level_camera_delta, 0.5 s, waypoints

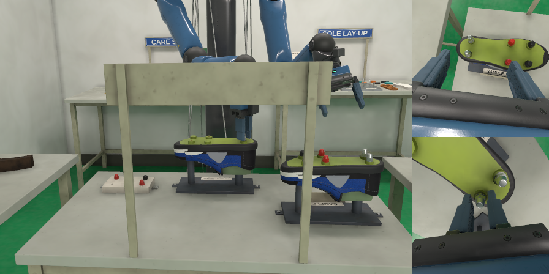R 119 332 1259, 0 100 0, 67 0 74, 25. L 391 219 1126, 14 77 -63, -98 21 5, 94. Base. Camera 1304, 0 26 97, 100 2 0

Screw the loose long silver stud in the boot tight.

R500501499500378500500 L499501500 B500500500
